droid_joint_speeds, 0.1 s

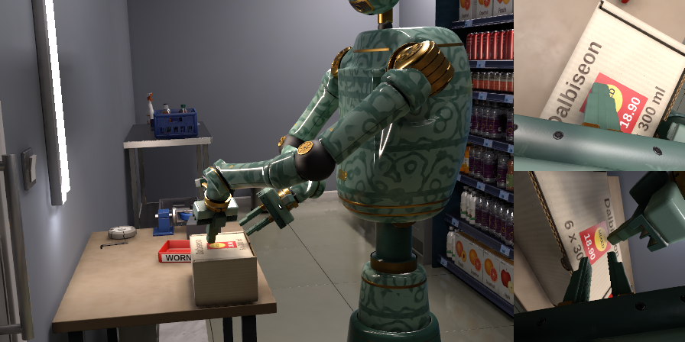R joints 35 27 -92 110 5 -103 39, 394 -81 966, 85 -2 -52, 52 -3 85, 23. L joints 53 1 -72 57 79 -65 -12, 491 -86 942, 11 -46 -88, -98 -21 -1, 0. Torso joints 498. Base. Camera 651 1542 1417, -17 -97 -18, -98 18 -4

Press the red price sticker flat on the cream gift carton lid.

[0.16, 0.60, 0.11, 0.89, 0.63, -0.10, -0.13, 0.58, -0.03, 0.14, -0.25, 0.30, -0.08, 0.13, 0.26, 1.00, 0.003, 0.000, 0.000, 0.00]
